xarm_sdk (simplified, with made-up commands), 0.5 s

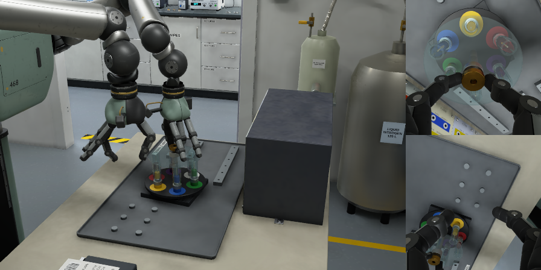R 557 -194 206, 0 0 -100, -91 -41 0, 49, tips 0 -34 144, 23 100 132, 0 32 146, -23 100 131. L 592 15 147, 0 0 -100, -75 66 0, 24, tips 0 22 144, 23 -96 134, 0 -20 146, -23 -97 134. Base. Camera 1036 -1080 670, -29 88 -38, 95 31 0
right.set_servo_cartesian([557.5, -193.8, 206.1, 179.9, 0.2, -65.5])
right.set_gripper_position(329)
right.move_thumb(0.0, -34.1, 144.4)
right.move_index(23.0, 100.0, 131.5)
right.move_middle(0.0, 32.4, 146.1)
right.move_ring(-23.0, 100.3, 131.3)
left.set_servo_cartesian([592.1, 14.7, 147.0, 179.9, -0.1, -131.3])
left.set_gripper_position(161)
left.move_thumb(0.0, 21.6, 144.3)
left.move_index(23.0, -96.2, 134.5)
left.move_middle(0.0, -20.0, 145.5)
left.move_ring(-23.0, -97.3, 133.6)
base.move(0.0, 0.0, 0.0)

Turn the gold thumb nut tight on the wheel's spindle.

right.set_servo_cartesian([557.4, -194.2, 206.1, 179.9, 0.1, -65.5])
right.set_gripper_position(331)
right.move_thumb(0.0, -34.4, 144.4)
right.move_index(23.0, 102.8, 128.8)
right.move_middle(0.0, 32.6, 146.1)
right.move_ring(-23.0, 103.6, 128.0)
left.set_servo_cartesian([592.7, 15.0, 147.3, 180.1, -0.3, -193.8])
left.set_gripper_position(58)
left.move_thumb(0.0, 10.7, 140.8)
left.move_index(23.0, -87.1, 140.7)
left.move_middle(0.0, -3.7, 140.2)
left.move_ring(-23.0, -86.9, 141.1)
